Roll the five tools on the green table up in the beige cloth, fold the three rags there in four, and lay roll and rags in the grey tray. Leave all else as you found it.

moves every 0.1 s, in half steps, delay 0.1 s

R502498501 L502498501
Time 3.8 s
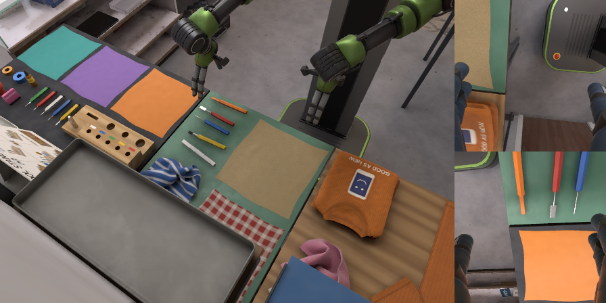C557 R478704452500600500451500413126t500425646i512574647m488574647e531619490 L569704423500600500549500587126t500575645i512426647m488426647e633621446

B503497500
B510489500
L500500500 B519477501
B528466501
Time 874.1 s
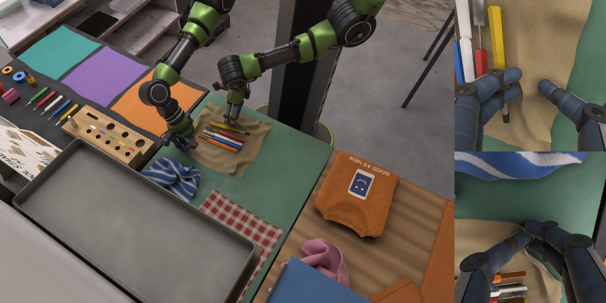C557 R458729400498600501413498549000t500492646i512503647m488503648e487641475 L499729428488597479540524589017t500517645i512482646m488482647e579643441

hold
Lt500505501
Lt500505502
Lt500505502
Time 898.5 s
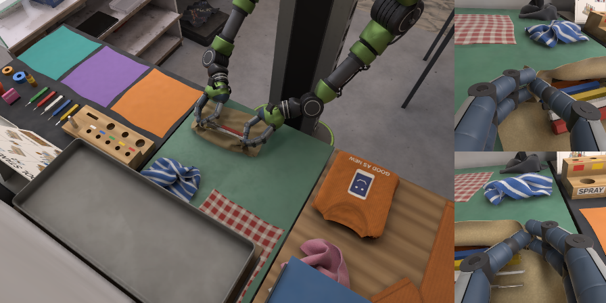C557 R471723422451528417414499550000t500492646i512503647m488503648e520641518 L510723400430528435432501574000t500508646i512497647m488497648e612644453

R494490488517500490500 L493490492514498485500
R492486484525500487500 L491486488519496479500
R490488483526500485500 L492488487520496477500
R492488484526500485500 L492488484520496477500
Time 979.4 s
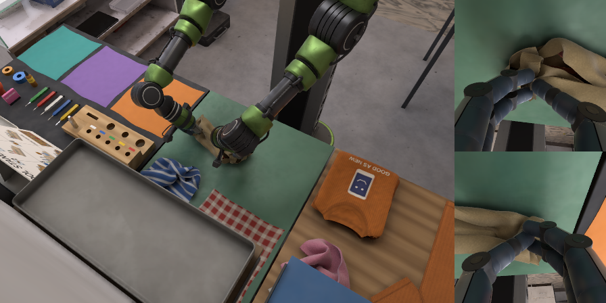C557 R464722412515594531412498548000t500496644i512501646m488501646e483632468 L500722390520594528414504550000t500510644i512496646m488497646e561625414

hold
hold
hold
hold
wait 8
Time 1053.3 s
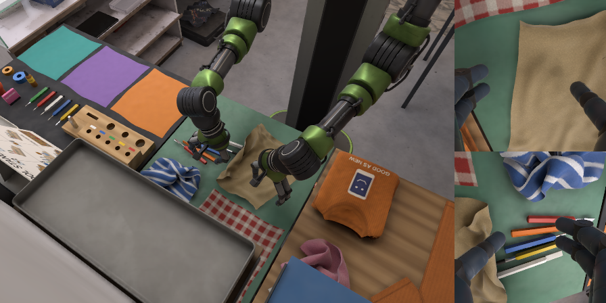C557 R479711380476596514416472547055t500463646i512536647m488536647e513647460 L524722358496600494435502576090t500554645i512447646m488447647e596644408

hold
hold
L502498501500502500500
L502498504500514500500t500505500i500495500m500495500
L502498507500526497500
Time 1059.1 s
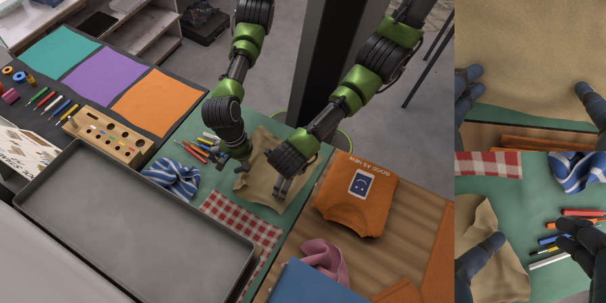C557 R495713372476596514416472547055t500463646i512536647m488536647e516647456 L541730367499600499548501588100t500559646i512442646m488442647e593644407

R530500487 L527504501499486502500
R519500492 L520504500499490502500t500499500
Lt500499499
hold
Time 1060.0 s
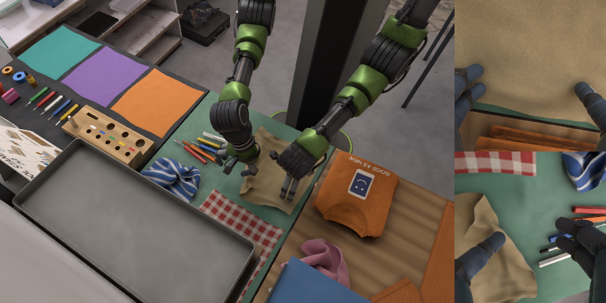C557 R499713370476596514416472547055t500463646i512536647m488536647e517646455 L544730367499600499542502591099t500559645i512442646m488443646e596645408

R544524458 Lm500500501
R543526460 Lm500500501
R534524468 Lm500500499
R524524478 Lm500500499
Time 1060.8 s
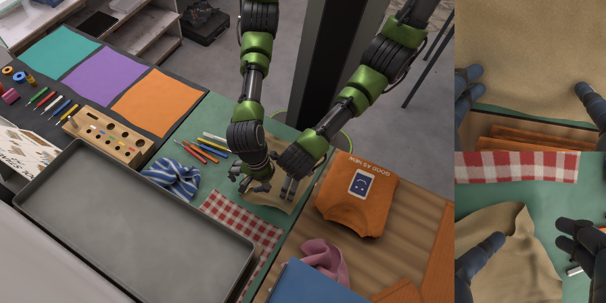C557 R508722361476596514416472547055t500463646i512536647m488536647e518642445 L544730366499600499542501591100t500559645i512442646m488442646e595645408

R502524501
R500518500
R498510503
R492502507 Lm500500501
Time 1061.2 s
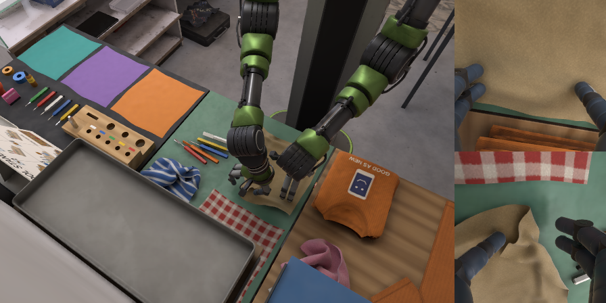C557 R508726361476596514416472547055t500463646i512536647m488536647e518642444 L544730366499600499542501591100t500559645i512442646m488442646e595645408

R485500514
R480498517
R478498519
R480498517
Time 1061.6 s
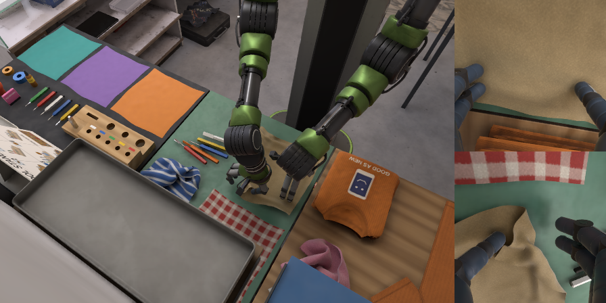C557 R505727363476596514416472547056t500463646i512536647m488536647e517643446 L544730366499600499542501591100t500559645i512442646m488442647e596645408

R484498515
R488496513
R492492511
R494488511
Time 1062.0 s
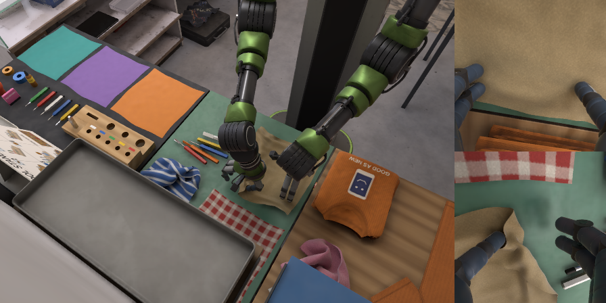C557 R502726366476596514416472547056t500463646i512536647m488536647e517644448 L544730366499600499542501591100t500559645i512442646m488442647e596645408

R494486511
R493486512 Lm500501500
R492486511
R490488513
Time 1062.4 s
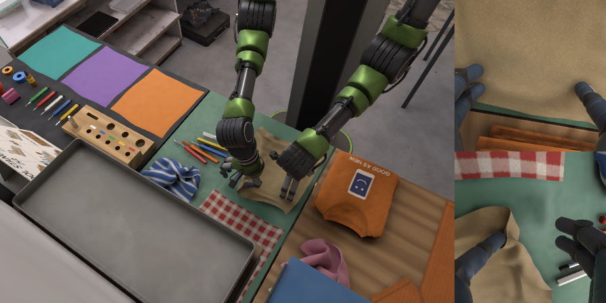C557 R501724367476596514416472547057t500462646i512536647m488536647e517645451 L544730366499600499542501591100t500559645i512442646m488442647e596645408

R488488513
R486486515t500502500 Lm500501500
R484484515t500503500
R485484514
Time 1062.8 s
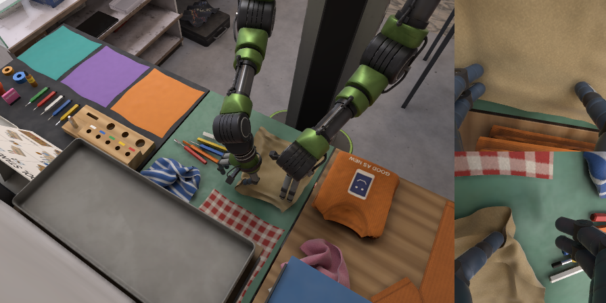C557 R499722369476596514416472547058t500461646i512536647m488536647e516646453 L544730366499600499543501590100t500559645i512442646m488442647e596645408

Rt500504499
R494494505
hold
Rt500503500 Lm500501500
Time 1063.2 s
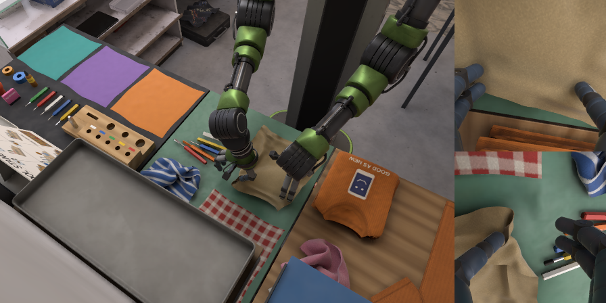C557 R497720371476596513416472547056t500463645i512536647m488536647e516646454 L544730366499600499543501590100t500559645i512442646m488442647e596645408

hold
hold
hold
L503494502492500504500t500495500i500505500m500505500
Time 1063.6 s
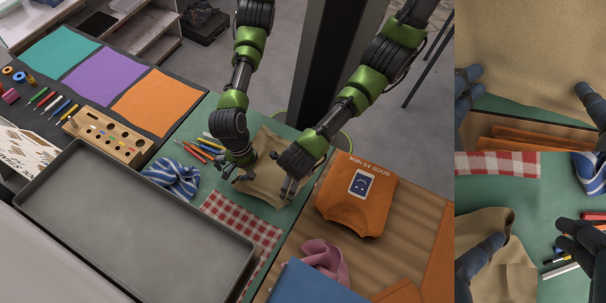C557 R497720371476596514416472547056t500463645i512536647m488536647e516646454 L544730366499600499543501590100t500559645i512442646m488442646e596645408

L503482502484500508500t500488500i500513500m500513500
L502474504483500510500t500488500i500513500
R503498502t500499500 L499470504487498508500t500488500i500513500m500512500
L496474505497490508500t500488500i500513500m500512500
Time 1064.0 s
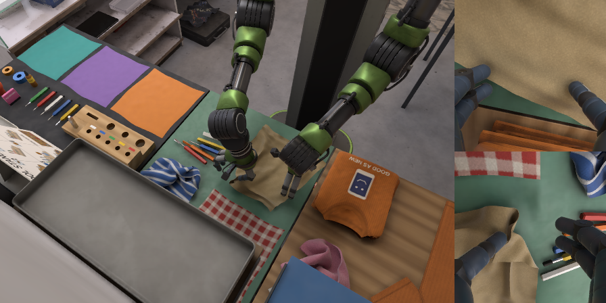C557 R497720371476596514416472547054t500465645i512536647m488536647e516646454 L544727366495600492542509590078t500549646i512453646m488453646e600648414

Rt500498500 L494478505506480509500t500488500i500513500m500512500
L492480507512472511500t500488500i500512500m500512500
L490480510513468512500t500496500i500502500m500502500
L489482512513468512500t500493499i500505500m500505500
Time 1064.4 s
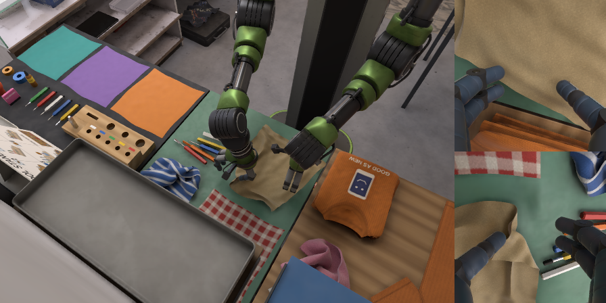C557 R497720371476596514416472547055t500463645i512536647m488536647e516646454 L543723367491599494531509595051t500535646i512467646m488466646e603648414

L488484516513468512500t500497500i500503500
L488486516514470511500t500495500i500505500m500505500
L485488516513468510500t500498500i500501500m500502500
L485492516513468510500t500492498i500506499m500506499
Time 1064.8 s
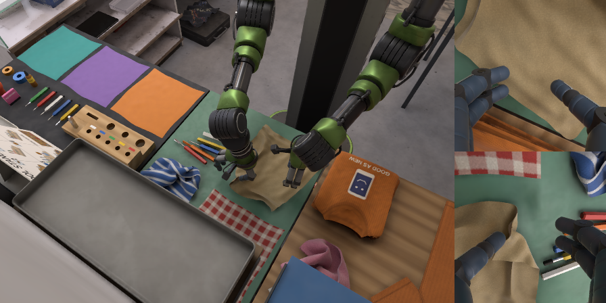C557 R497720371476596514416472547055t500463645i512536647m488536647e516646454 L541720370485599499512502599043t500531645i512470646m488470647e605649415

L485494516512468511500t500498500i500502500m500502500
L486496515513470512500t500493498i500506499m500506499
L488498513513470512500t500503501i500499501m500499501
L488500513513470512500
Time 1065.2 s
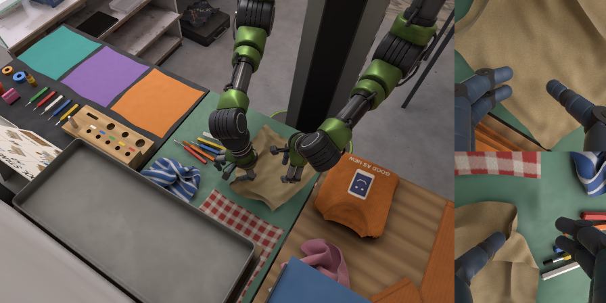C557 R497720371476596514416472547055t500463645i512536647m488536647e516646454 L538719372479598503493495600034t500525644i512474646m488474646e607650417

L486500515513468512500
L485500514512468514500i500499500m500499500
L486500515512468514500
L486502515512470514500
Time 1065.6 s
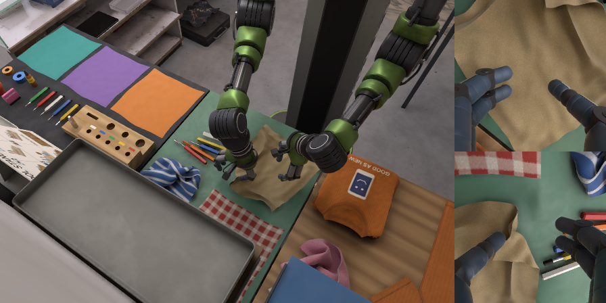C557 R497720371476596514416472547055t500463645i512536647m488536647e516646454 L535720374470595506475486596040t500529645i512472647m488472647e610650420

L486502515512470514500
L486502515512470514500
L488502513510470513500
L491502508508480509500
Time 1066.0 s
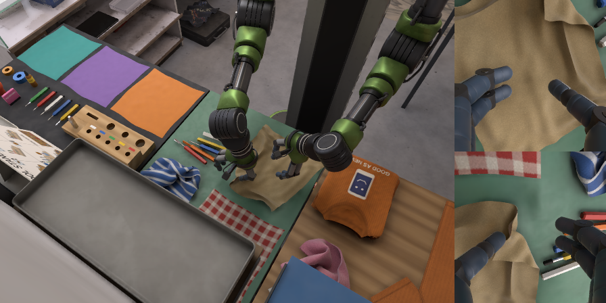C557 R497720371476596514416472547055t500463645i512536647m488536647e516646454 L532720377462592507460477589040t500529645i512472647m488472647e613651423

L498502506504490505500
hold
hold
hold
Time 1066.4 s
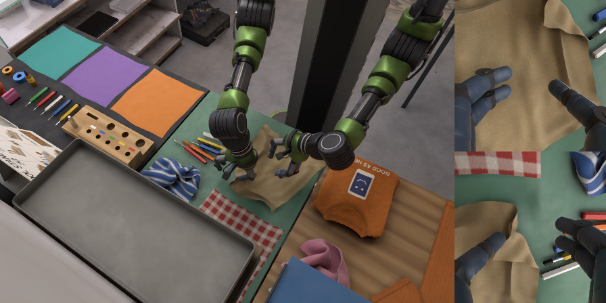C557 R497720371476596514416472547055t500463645i512536647m488536647e516646454 L531720377459591507455473585040t500529645i512472647m488472647e614651424

L494500498490502503500t500495500i500505500m500505500
L490502497481506505500
L484504495472508507500i500505500m500505500
L485506496472508507500t500495500i500505500m500505500
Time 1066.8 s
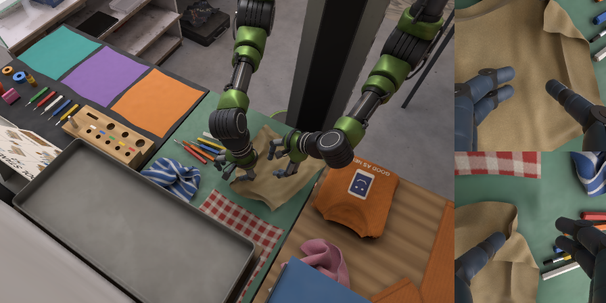C557 R497720371476596514416472547055t500463645i512536647m488536647e516646454 L530721377456590500457480588031t500525645i512477647m488476647e615651426

L484506495471508508500t500497499i500503499m500503499
L485504494472508507500t500497500i500502500m500503500
L491502496479506504500t500496499i500504499m500504499
Lt500499501i500501501m500501501
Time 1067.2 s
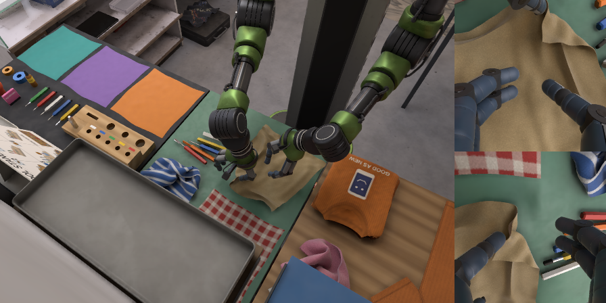C557 R497720371476596514416472547055t500463645i512536647m488536647e516646454 L527722375453587488462493592024t500521645i512480646m488480646e616652428

Lt500496499i500504499m500504499
Lt500501501i500499501m500499501
Li500499500m500499500
L499500502
L490508500
L481516498t500501500
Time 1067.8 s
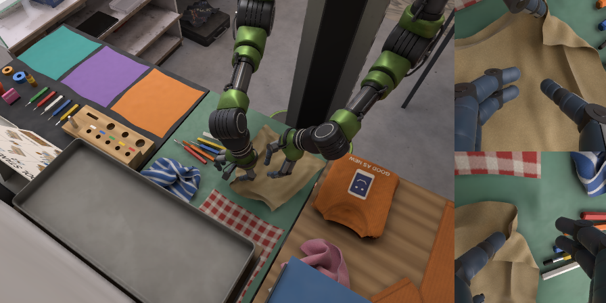C557 R497720371476596514416472547055t500463645i512536647m488536647e516646454 L527722375453587487462494592022t500520646i512481646m488481647e616652428

L478520499
L478520499
L486518499
L493518500
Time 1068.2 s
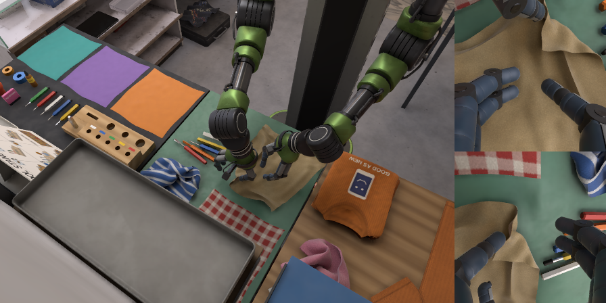C557 R497720371476596514416472547055t500463645i512536647m488536647e516646454 L523726374453587487462494592024t500521646i512480646m488480647e613651425

L497516500
L497514500
hold
hold
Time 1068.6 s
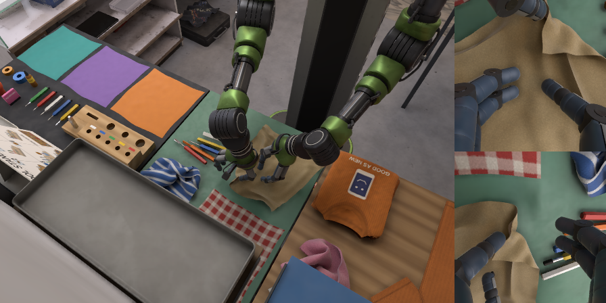C557 R497720371476596514416472547055t500463645i512536647m488536647e516646454 L522728374453587486462494592023t500521646i512480646m488481646e612651424

hold
R493498502 Lm500498501
R488498506 Lm500498502
R482496507
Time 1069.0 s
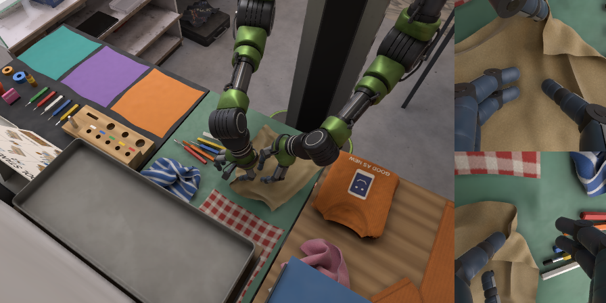C557 R497720371476596514416472547055t500463645i512536647m488536647e516646454 L522728374453587486462494592023t500521646i512480646m488481645e612651424

R483498510 Lm500497502
R483496510
R483498510 Lm500496502
R482496507
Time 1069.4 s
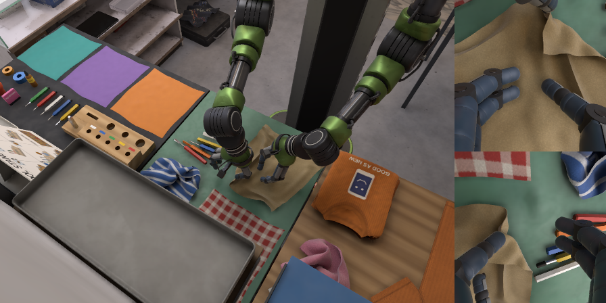C557 R494720372476596514416472547055t500463645i512536647m488536647e515646455 L522728374453587486462494592023t500521646i512480646m488481646e612651424

R482496507
Lm500496502
R495498504 Lm500495502
Lm500495503
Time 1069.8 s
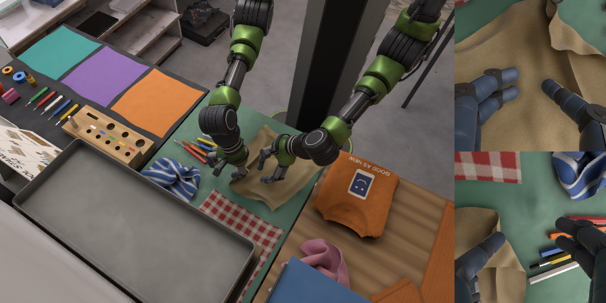C557 R491720373476596514416472547055t500463645i512536647m488536647e515646455 L522728374453587486462494592023t500521646i512480646m488481646e612651424

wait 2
R503498500t500505500i500495500m500495500 L502498504t500506500i500494500m500487502
R504496498 L506492505m500486502
R506494499t500505500i500495500m500495500 L509486504m500485501
R508494499t500505500i500495500m500495500 L512482501m500490500
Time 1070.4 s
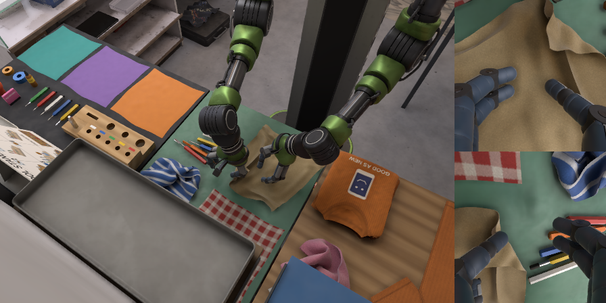C557 R491719373476596514416472547047t500468645i512531647m488532647e515646455 L523727374453587487462494592037t500527646i512475646m488470648e613651425

R510494500t500504499m500497499 L511478498m500500499
R511494498t500502500m500497500 L514478498502498501500m500506499
R510494497500500503500t500505499i500496499m500496499 L516476492506494495500m500507499
R510494497502500504500t500499500i500499500m500500501 L518478489513488490500
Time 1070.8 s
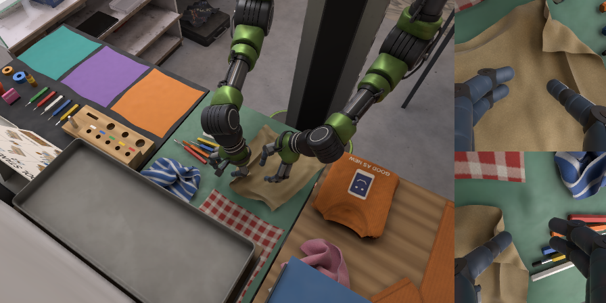C557 R493719372476596514416472547040t500471645i512528647m488528646e515646455 L525724374453587487462493592038t500527646i512474646m488470647e614651426

R512492497504500505500t500499500 L523476483516484485500
R515492496504500505500t500498501 L530478477519482485500
R516492495504500505500 L536476472519482485500
R518492496502500507500i500501500m500499499 L539476469518482483500
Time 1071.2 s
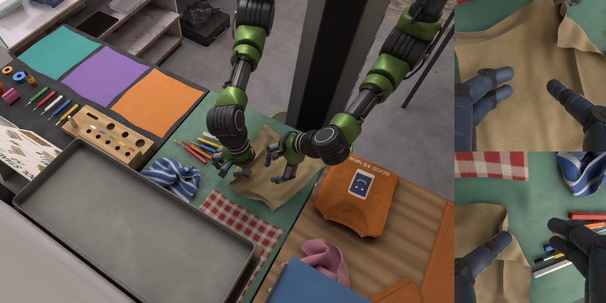C557 R495717371473595516417468546040t500471645i512527646m488529647e516646454 L530720370462592493451487586036t500527646i512474646m488473647e613651424

R518494496502500507500 L543476467518484483500
R518494496502500507500 L544478465518484483500
R518496496504500505500 L541480466519484485500
R519496495504500505500 L539482465518482483500
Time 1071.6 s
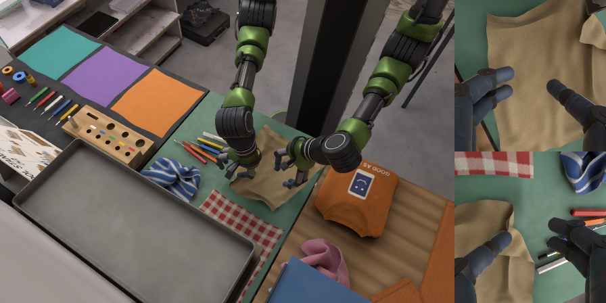C557 R498717371469594517418465546040t500471646i512528647m488527646e517646453 L537716365470596499443483580036t500527646i512474646m488473647e612651422

R521498496504500508500 L539482465514480485500
R522498497504500508500 L541484463511480486500
R524500498504500511500 L542484461507480488500
R526502499506500509500 L541484459506480489500
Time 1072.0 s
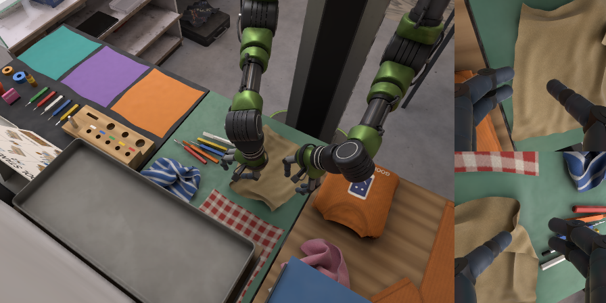C557 R502716370464591520420459545040t500471646i512528647m488527646e519645451 L545713357479598504431482571036t500527646i512474646m488473647e611650417

R527504501506500509500 L540486460506480489500
R526506502506500509500 L536486459506478489500
R523506503504500511500 L527490468506478489500
R519506505504500511500 L520492477506480489500
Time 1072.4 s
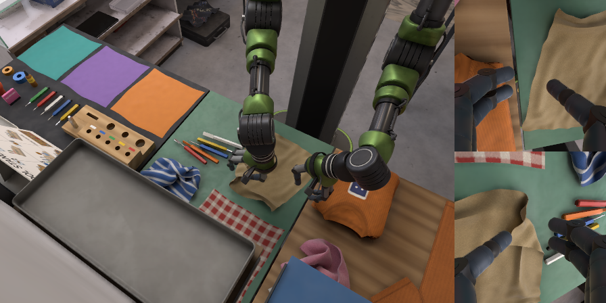C557 R506717370459588523423453543040t500471646i512528647m488527646e521645449 L551711350485599506422484561036t500527646i512474646m488473647e611650414

R516508505 L510496490
R512512507 L505496496501494496500
R511518508 L502498501
R510520510
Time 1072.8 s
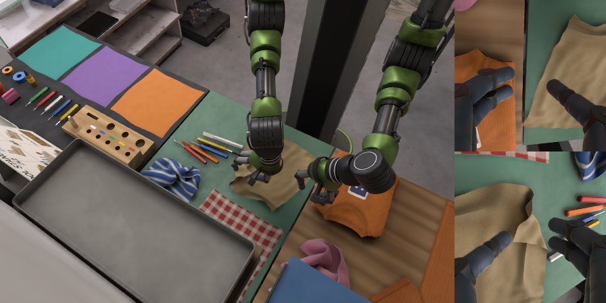C557 R508720370456587524425450543040t500471646i512528647m488527646e523644449 L553711349488599507418486556036t500527646i512474646m488473647e611649413

R507514508500500500500
hold
hold
hold
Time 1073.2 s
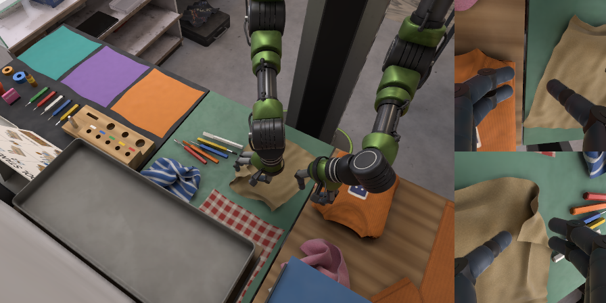C557 R509722371456587524425450542040t500471646i512528647m488527646e523644449 L553711349488599507418486556036t500527646i512474646m488473647e611649413

R500506503
R500512503
R502514504
R500512503
R498508506
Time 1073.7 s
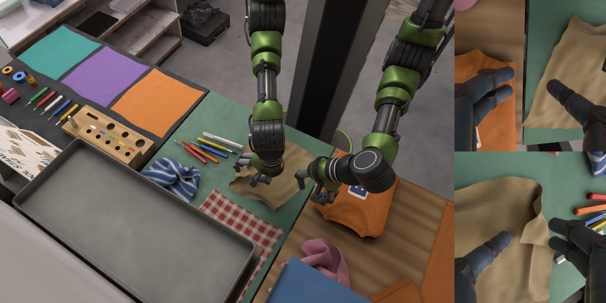C557 R509724371456587524425450543040t500471646i512528647m488527646e523644449 L552711349488599507418486556036t500527646i512474646m488473647e611649413

R493504510
R486500512
R482500514
hold
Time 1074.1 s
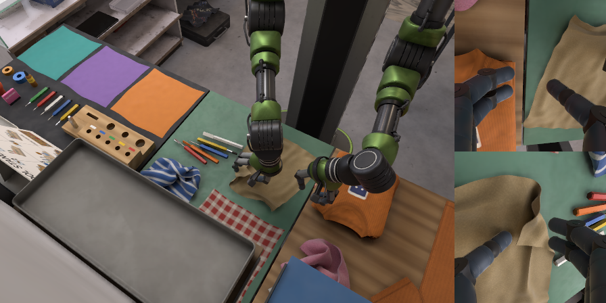C557 R508724373456587524425450543040t500471646i512528647m488527646e522645450 L553711349488599507418486556036t500527646i512474646m488473647e611649413

R492500507
hold
hold
R500498503
Rt500505500i500496500m500497500
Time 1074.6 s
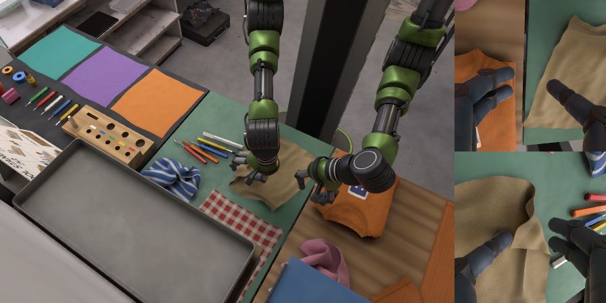C557 R507725373456587524425450542040t500471646i512528647m488527646e522645451 L553711349488599507418486556036t500527646i512474646m488473647e611649413

Ri500495500m500496500
Rt500505500
Rt500505500i500495500m500496500
Rt500505500i500495500m500496500
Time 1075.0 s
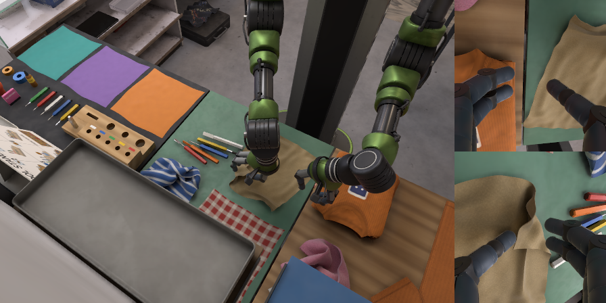C557 R507725373456587524425450542030t500476646i512523646m488524646e522645451 L552711349488599507418486556036t500527646i512474646m488473647e611649413

Rt500505500i500495500m500496500
Rt500505500i500495500m500496500
Rt500505500i500495500m500496500
Rt500505500i500495500m500496500
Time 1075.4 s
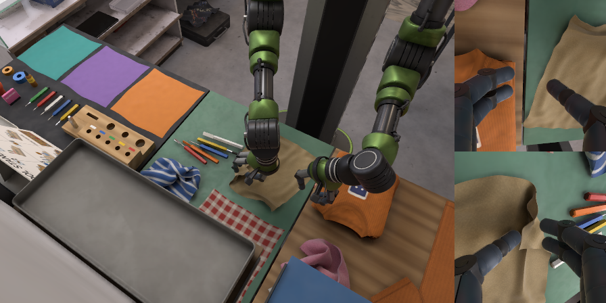C557 R507725373456587524425450542019t500482646i512517647m488519646e522645451 L552711349488599507418486556036t500527646i512474646m488473647e611649413

Rt500505500i500495500m500496500
Rt500505500i500495500m500496500
Rt500505500i500495500m500496500
Rt500505500i500495500m500496500
